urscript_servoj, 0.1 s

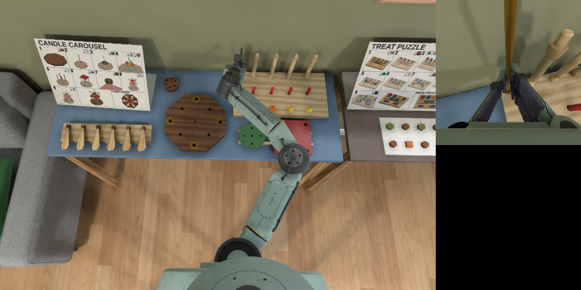R joints 36 103 -102 80 51 -58 -102, 1013 -19 117, 79 -22 -57, -27 -96 1, 7. Torso joints 572. Base. Camera 251 56 1236, 33 1 -94, 2 -100 0
servoj([0.6270, 1.8011, -1.7741, 1.4040, 0.8895, -1.0204, -1.7864])
rq_move(241)
set_torso([0.572])
set_base([0.000, 0.000, 0.0000])

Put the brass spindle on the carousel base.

servoj([0.6262, 1.8356, -1.7675, 1.4031, 0.9292, -1.0246, -1.8001])
rq_move(254)
